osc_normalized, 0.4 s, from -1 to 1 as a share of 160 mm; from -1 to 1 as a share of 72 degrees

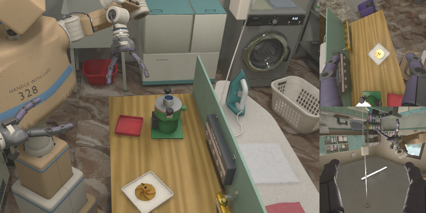R 363 -212 619, 23 97 -7, -97 24 4, 126, tips 0 -74 146, 0 74 147. L 363 176 515, 47 -48 -74, -86 -43 -27, 126, tips 0 75 146, 0 -74 147. Base. Camera 926 -703 1226, -34 70 -63, 88 47 5

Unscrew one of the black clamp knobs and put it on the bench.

[0.000, 0.000, 0.000, 0.000, 0.000, 0.000, -1.00, 0.000, 0.000, 0.000, 0.000, 0.000, 0.000, 0.195, 0.241, -0.255, -0.054, 0.226, 0.237, -1.00, 0.000, 0.000, 0.000, 0.000, 0.000, 0.000, 0.000, 0.000, 0.000]
